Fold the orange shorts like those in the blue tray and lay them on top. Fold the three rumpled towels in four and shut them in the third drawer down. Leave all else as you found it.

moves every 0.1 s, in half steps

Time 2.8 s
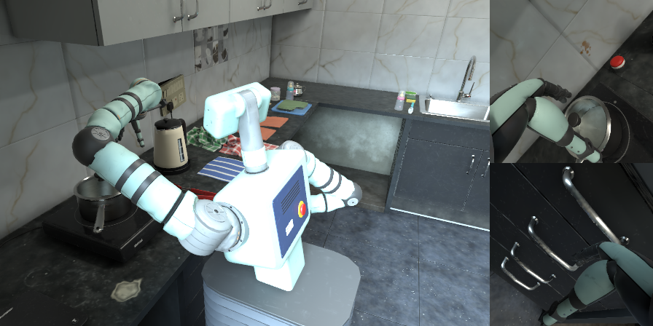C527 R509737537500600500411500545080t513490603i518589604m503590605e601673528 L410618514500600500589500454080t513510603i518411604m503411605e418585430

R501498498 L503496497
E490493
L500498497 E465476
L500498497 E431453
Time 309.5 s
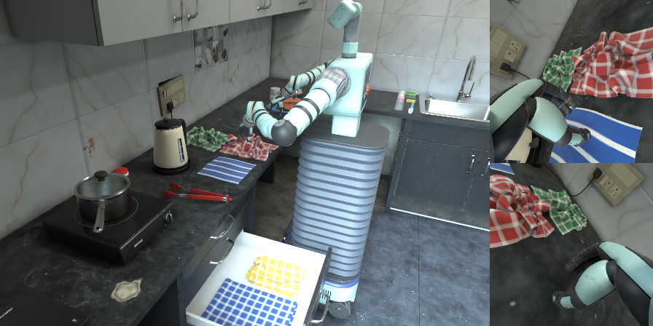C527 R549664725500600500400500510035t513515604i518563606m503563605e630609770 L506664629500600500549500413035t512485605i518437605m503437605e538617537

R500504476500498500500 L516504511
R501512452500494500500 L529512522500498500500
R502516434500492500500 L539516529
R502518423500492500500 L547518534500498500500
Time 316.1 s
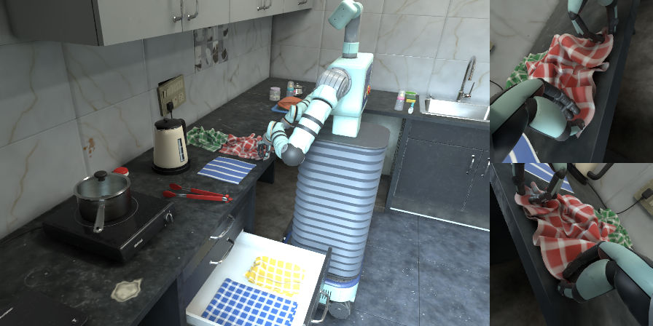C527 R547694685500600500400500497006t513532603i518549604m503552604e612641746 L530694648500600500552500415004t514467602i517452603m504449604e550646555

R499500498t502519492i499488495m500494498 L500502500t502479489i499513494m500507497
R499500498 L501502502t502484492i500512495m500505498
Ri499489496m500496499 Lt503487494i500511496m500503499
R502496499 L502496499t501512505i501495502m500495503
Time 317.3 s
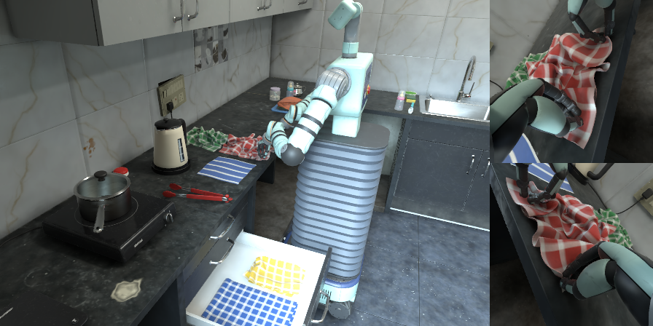C527 R546693684500600500400500497000t514535603i517547605m503547604e612642746 L530693649500600500552500415001t513466604i518452605m503452604e549646555

Rt500502500i500497500 Lt500507501i500495502m500497501
Rt499501500i500498500 Lt500507501
Rt499500500i500499500m500501501 Lt500506501
Lt500505501i500494502m500498501
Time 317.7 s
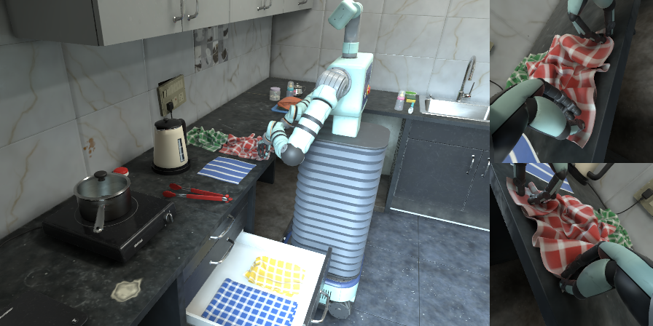C527 R546693684500600500400500497001t513534604i518547605m503548605e612642746 L530693649500600500552500415008t512471604i517452605m503450605e549646555

hold
Rt500499500
Rt500501500 Lt500501501i501496501m500500501
Rt501510497i499494498m500497499 L502498499t500500501i501497501
Rt502520491i499487494m500494497 L502492499i501497500
Rt504526486i499482491m501492496 L500486500i500498500
Rt504526486m501492496 L500484500m500499499
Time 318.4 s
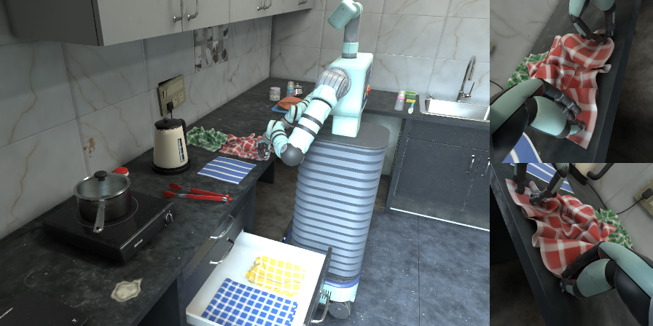C527 R546693684500600500400500497000t513535603i517546605m503546604e612642746 L530692649500600500552500415010t512472605i518449606m503450606e549645555

L504488498503502501500t500501499m500498499
L503492497503504501500t500500499i500501499m500499499
Rt504526486i500481491 L503494497503504501500t500503499i500498499m500497500
L503496497503504503500t500502500i500499500m500498500
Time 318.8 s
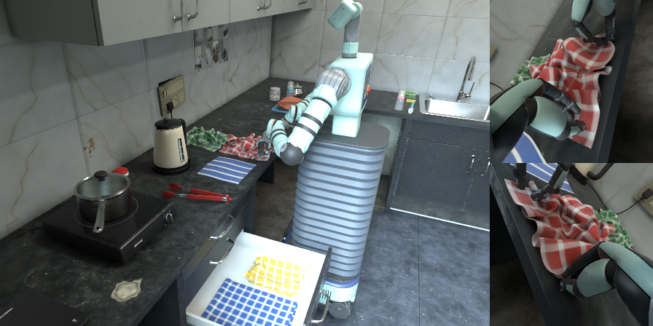C527 R546693684500600500400500497000t513536603i517546605m504546604e612642746 L530690648499600501551501414011t512473604i518449605m503449605e549644554

L502496495503504503500t500505500i500495500m500495500
L504496494503504503500t500503500i500497500m500498500
L504496494503504503500t500505500i500494500m500495500
L504496494504504500500t500502500i500498500m500498500
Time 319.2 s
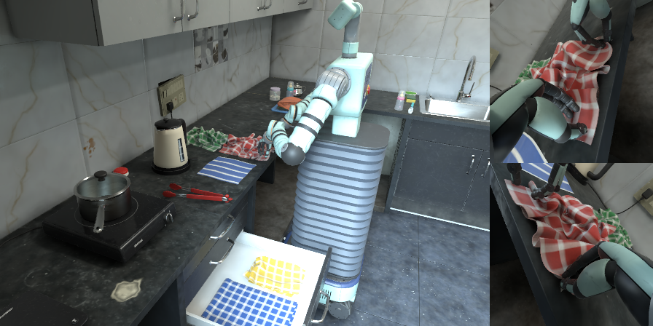C527 R546693684500600500400500497000t513535603i516546605m504546604e612642746 L530690647497600504548505412020t512477604i518444605m503445605e549643551

L504496494504504500500t500505500i500495500m500495500
L502498495503504503500t500502500i500498500m500498500
L503498497503504503500t501506500i500494500m500494500
L503498497503504501500m500496500
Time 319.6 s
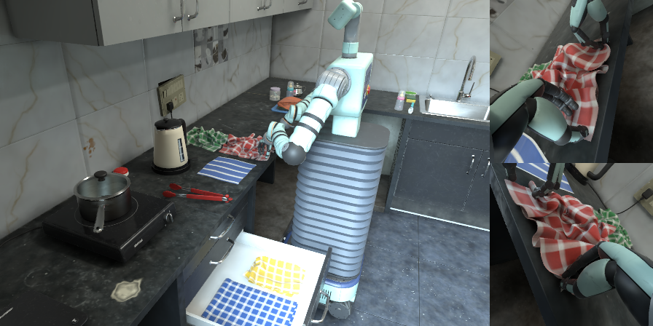C527 R546693684500600500400500497000t512535603i516546605m504546604e612642746 L530690646496600507545508411028t512481604i518440605m503440605e550642549

hold
Lt500502500
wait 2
L504498498t500499500i500501500m500501500
L505498496t500495500i500503500
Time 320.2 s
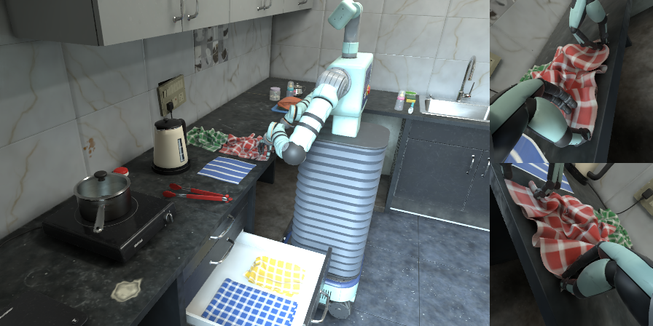C527 R546693684500600500400500497000t512535603i516546605m504546604e612642746 L531690646496600508544509411035t513485604i518437605m503437605e550641548

L505498496t500498500i500502500m500502500
L505500496t500495500i500503500
L505500496t501489498i499507499m500505499
L505498496t500498500i500501500m500501500
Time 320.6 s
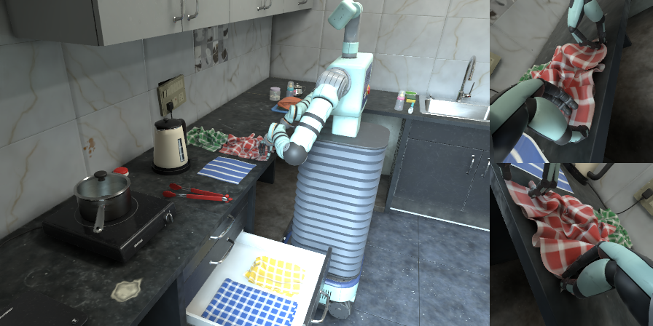C527 R546693684500600500400500497000t512535603i516546605m504546604e612642746 L531691645496600508544509411025t513478604i518441605m503440605e550641547

Lt499503500m500501500
hold
hold
hold
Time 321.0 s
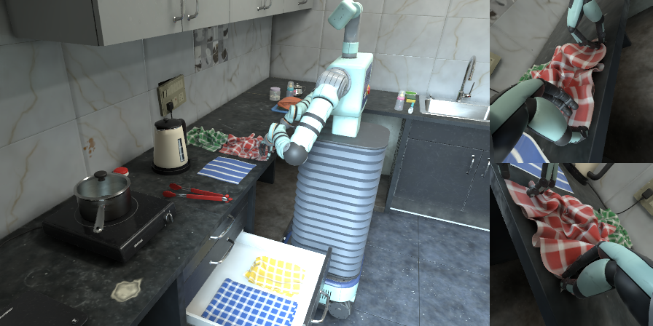C527 R546693684500600500400500497000t512535603i516546605m504546604e612642746 L531691644496600508544509411028t512481604i518440605m503441605e551641547

L502498499
L502506499
L500512500
L500514500
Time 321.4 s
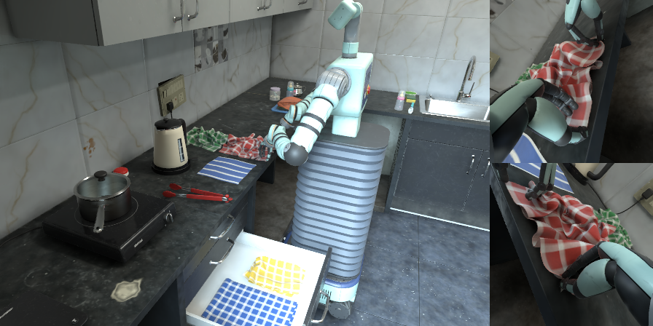C527 R546693684500600500400500497000t512535603i516546605m504546604e612642746 L531693644497600508544509411028t512481604i518440605m503441605e551642547

L502514499
L502512499
L500510500t501500501
L500506500
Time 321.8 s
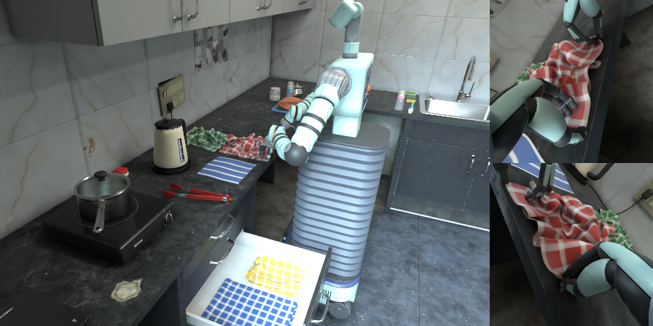C527 R547693684500600500400500497000t512536603i516546605m504546604e612641746 L531693644497600507544508411027t512481604i518440605m503441605e551642548

hold
L500504500t502501501
hold
Rm500493497 Lt502501501
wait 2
Lt502499500i500502500m500501500
Rm501493497 L500504500t501495499
Lt501491498i500505499m500502499
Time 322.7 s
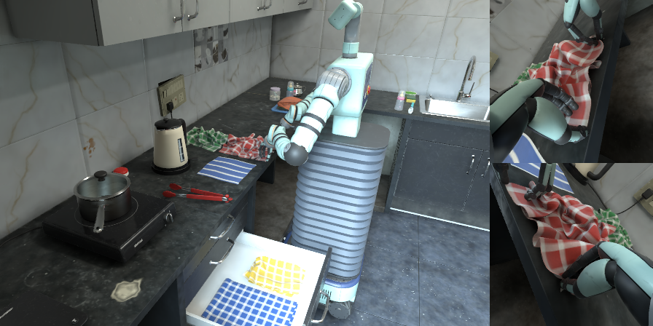C527 R546693684500600500400500497000t512535603i516546605m503545604e612642746 L531693644497600507544508411026t512480605i518441605m503441605e551642548

Rt504527485 Lt502484496i499509498m500504499
L499502503t502479494i499511497m500506499
Lt502485495m500505499
L501500502t500498500i500501500m500502500
